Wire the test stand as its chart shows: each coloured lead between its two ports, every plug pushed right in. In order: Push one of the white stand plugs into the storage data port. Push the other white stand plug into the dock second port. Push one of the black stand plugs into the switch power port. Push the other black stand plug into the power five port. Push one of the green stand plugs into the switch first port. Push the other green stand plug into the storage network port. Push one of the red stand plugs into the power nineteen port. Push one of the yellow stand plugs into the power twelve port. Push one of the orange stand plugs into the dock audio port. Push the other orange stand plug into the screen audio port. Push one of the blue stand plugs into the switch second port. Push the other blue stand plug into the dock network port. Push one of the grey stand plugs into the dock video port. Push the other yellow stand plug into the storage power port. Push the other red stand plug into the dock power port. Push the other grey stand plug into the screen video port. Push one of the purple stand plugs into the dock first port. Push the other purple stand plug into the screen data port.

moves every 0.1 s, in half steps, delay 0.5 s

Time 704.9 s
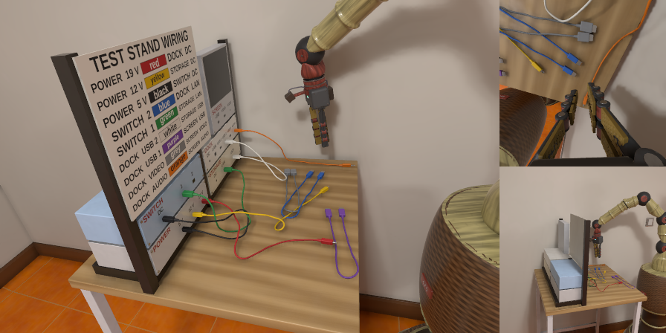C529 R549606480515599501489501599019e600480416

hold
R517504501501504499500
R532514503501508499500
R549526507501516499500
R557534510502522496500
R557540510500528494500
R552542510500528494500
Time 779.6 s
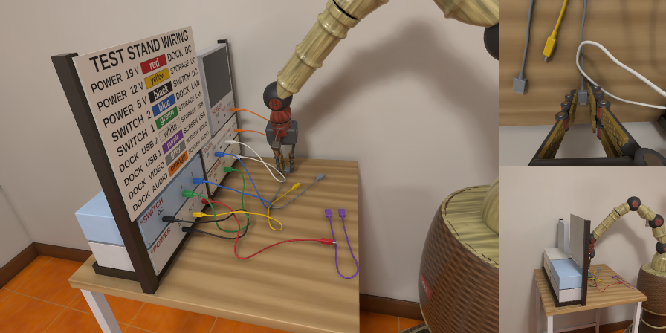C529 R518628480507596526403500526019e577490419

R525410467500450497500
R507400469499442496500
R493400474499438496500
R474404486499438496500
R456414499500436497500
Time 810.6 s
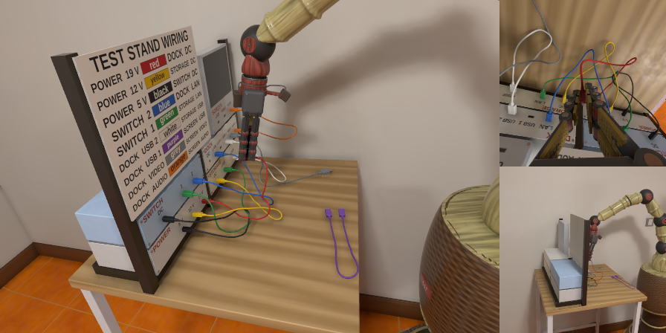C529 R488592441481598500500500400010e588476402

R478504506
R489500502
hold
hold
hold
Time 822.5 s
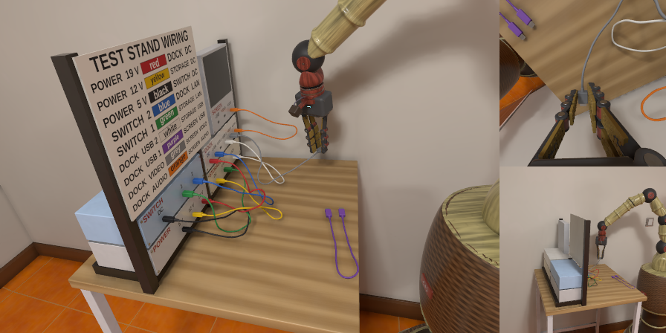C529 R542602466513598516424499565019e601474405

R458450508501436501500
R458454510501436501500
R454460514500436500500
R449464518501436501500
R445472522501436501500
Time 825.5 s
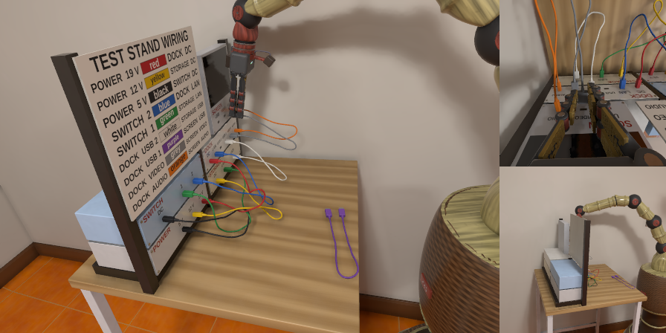C529 R483576487479598506473500404019e580486421

R494498500
R494496500
R492496500
R490496501
R487496501
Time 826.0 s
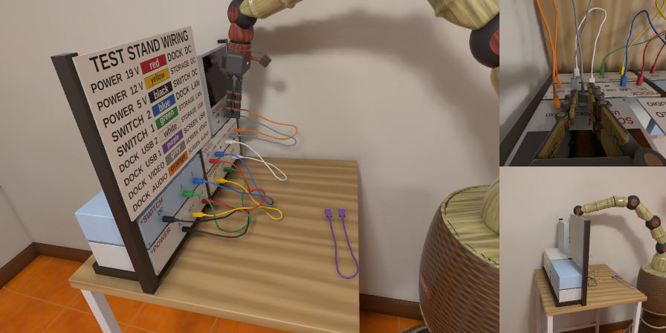C529 R480577487480598506474501404019e578488422

R487496501
R486496502
R484496503
R486496502
R487496501
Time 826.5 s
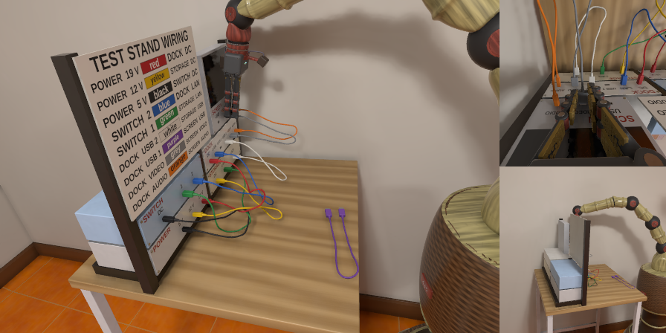C529 R479577488481598506474501404019e576490423

R484494503
R481494503
R480494505
R477494504
R476494506
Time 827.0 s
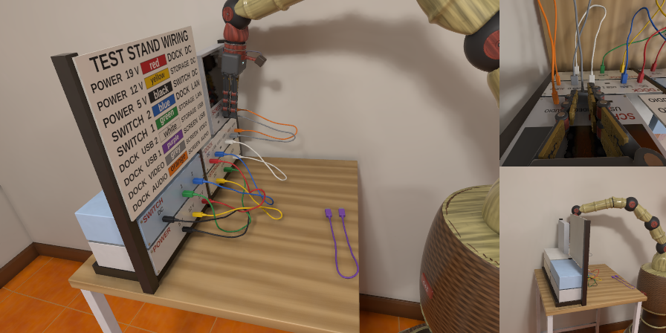C529 R478576488482598506473501404019e574491424

R474494504
R499498499500500500500
hold
hold
hold
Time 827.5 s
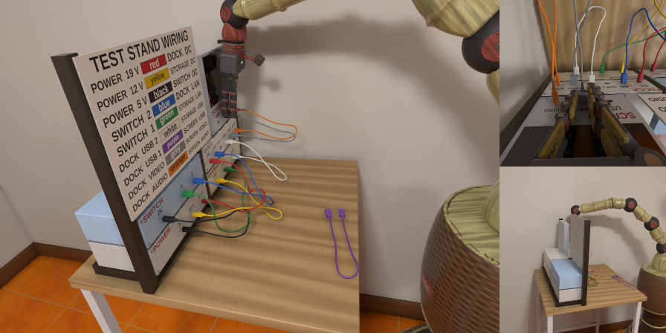C529 R478576488483598505473500404019e572493425

hold
hold
R500498497
hold
hold
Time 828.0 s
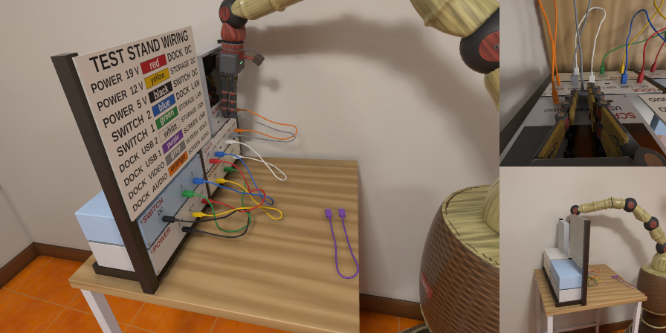C529 R478576488484599505473500404019e573492424

R503496497500500500500
hold
hold
hold
hold
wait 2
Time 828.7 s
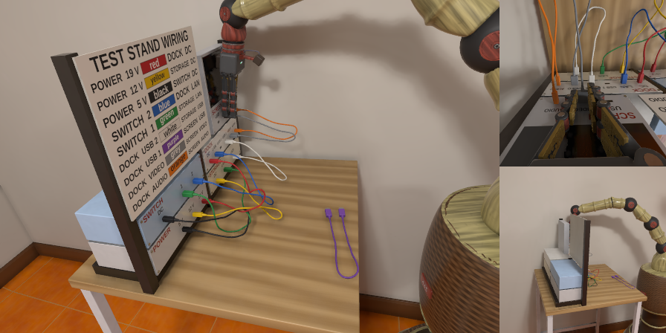C529 R478576488484599505473500404019e573492424

hold
R503496497500500500510
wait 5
R504492496
R513480494
R525468486501504501500
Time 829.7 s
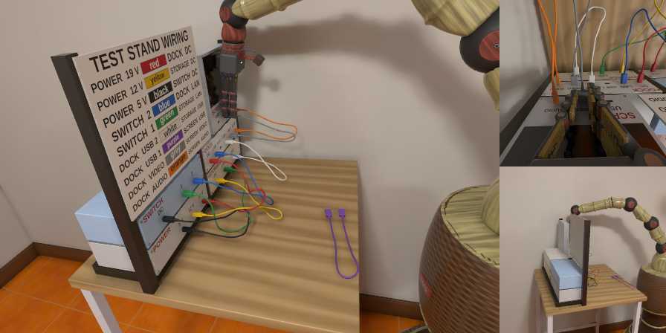C529 R478576488484599505473500404019e574491424

R543474467501514501500
R561488445500526500495
R573510429499540501500
R580526421499552501500
R583536415499560499500
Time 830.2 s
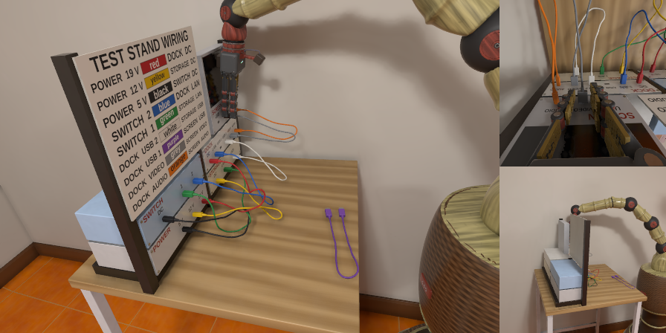C529 R478575488484599505473500404029e574491423

R581536414499564499500
R583538415499568499500
R583536415497570500500
R583536415497570500500
R583538415499568499500
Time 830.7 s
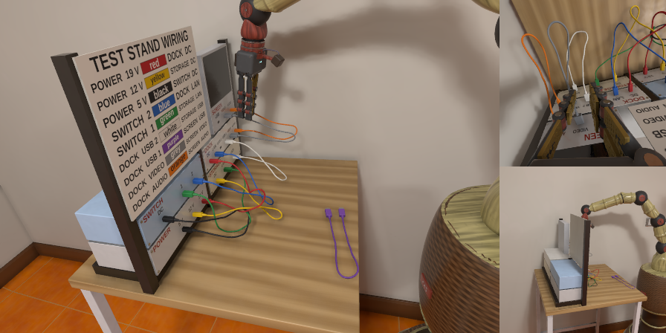C529 R496577472484598511443500418024e592476408

R581542417499566499500
R578546419499562499500
R577556424497556500500
R574566426497546500500
R572572430497528500500
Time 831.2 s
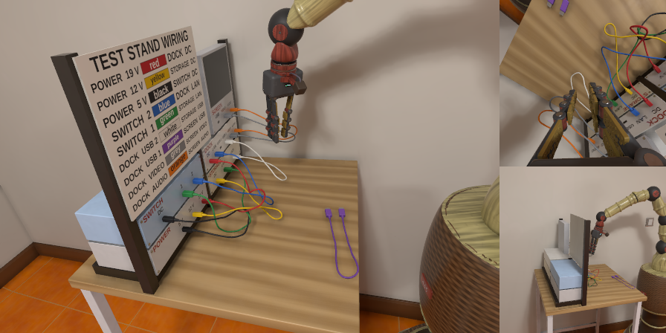C529 R517587450492598518406499465024e606469394

R567572434
R558568445499502499500
R548562455
R533556468
R521550479
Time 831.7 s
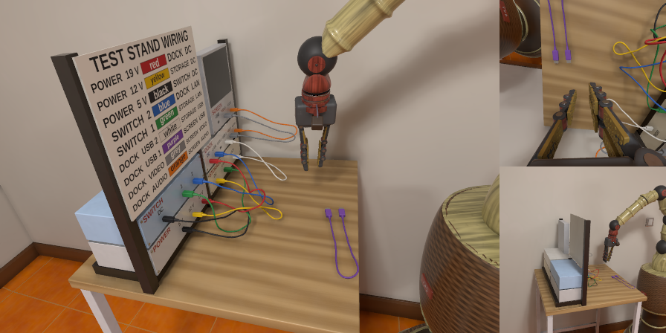C529 R536602430501598519401499513024e613469388

R512540489
R506528497
R503514500
R501502501
hold
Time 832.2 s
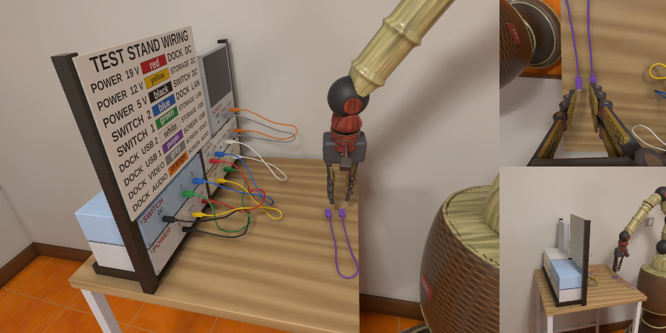C529 R548619417502598519401499515024e611471386

hold
hold
hold
R501498501
hold
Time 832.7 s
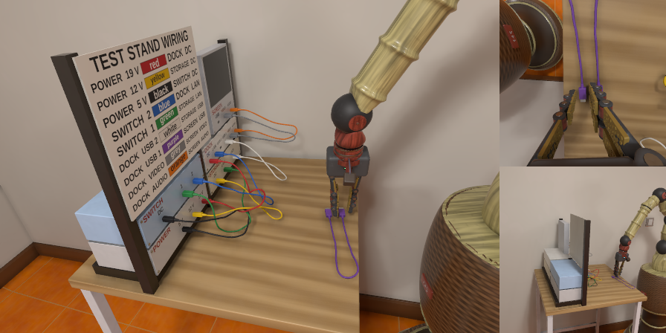C529 R549625417502598518401499515024e608473387

R501498501
hold
R501496501
hold
R501498501
R503502500
R503504500
R503504497
R501504499501502499500
R503506500
R503508500
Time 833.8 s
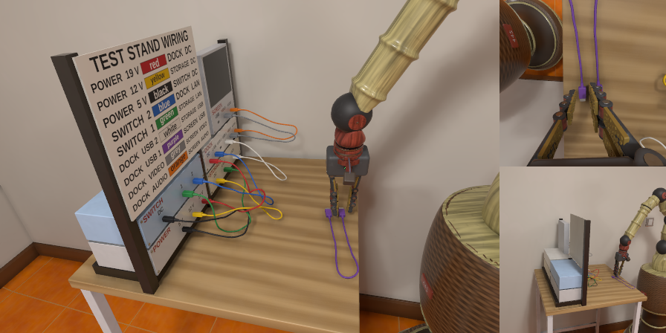C529 R549625417502598518401499515024e608473387

R503506500
R501504501
R501504501
R503504500
R503504500
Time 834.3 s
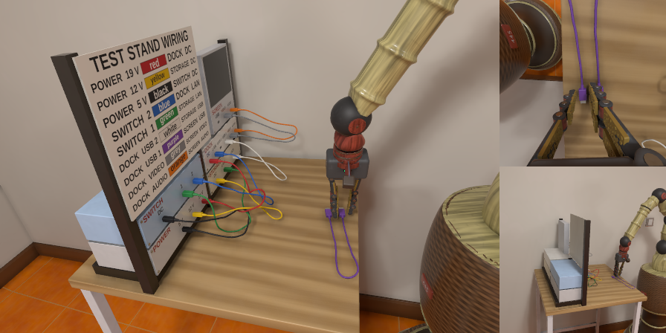C529 R549627417503598519401500516024e606474387

R503498500
hold
hold
hold
hold
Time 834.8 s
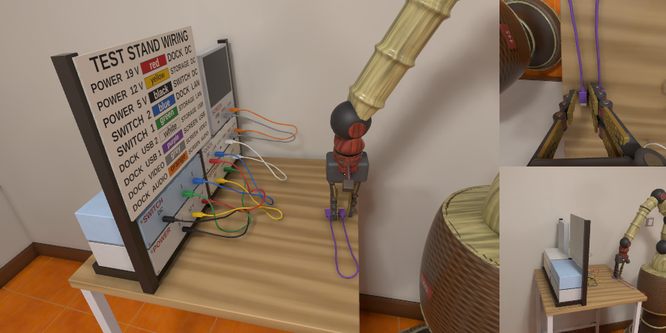C529 R549629417503598519401500516024e605475388

hold
R500498500
R499498499500500500476
hold
hold
R503498500
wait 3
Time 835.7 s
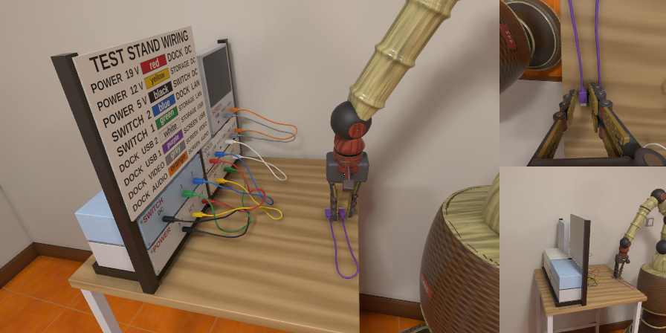C529 R549629416503598519401500516024e605475388

hold
R501494501
R501482501
R500466503
R495446507499498501500
